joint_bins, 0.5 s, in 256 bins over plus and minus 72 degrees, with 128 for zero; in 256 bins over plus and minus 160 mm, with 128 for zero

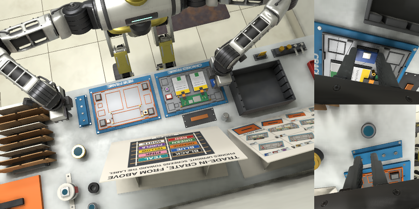R joints 113 81 -99 121 -80 100 -50, 340 -346 80, 0 0 -100, -100 0 0, 16. L joints 118 62 -118 129 -82 80 -28, 340 236 20, 0 0 -100, 100 -1 0, 35. Torso joints 230. Base. Camera 668 -67 989, -29 5 -96, 25 97 -2

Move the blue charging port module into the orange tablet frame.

128 128 128 128 128 128 128 38 129 110 136 125 137 127 142 73 127 128 128 128
